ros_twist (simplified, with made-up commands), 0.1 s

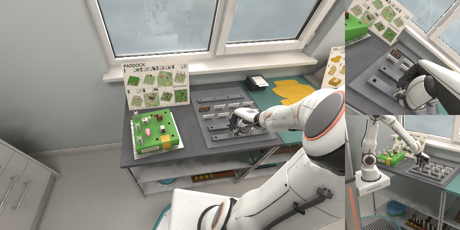R 523 -106 77, 0 0 -100, 96 29 0, 17, tips 22 44 177, 34 81 179, 9 83 178, -14 57 93, -30 56 84. Base. Camera 18 167 744, 64 9 -76, 14 -99 0

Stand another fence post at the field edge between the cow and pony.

twist: {linear: {x: 0.000, y: 0.000, z: 0.000}, angular: {x: 0.00, y: 0.00, z: 0.00}}
gripper: {position: 0.001}
thumb: {thumb_x: 0.009, thumb_y: 0.030, thumb_z: -0.007}
index: {index_x: -0.002, index_y: -0.011, index_z: -0.011}
middle: {middle_x: 0.010, middle_y: 0.047, middle_z: -0.003}
ring: {ring_x: 0.000, ring_y: 0.000, ring_z: 0.000}
little: {little_x: 0.000, little_y: 0.000, little_z: 0.000}
cmd_vel: {linear: {x: 0.000, y: 0.000}, angular: {z: 0.00}}
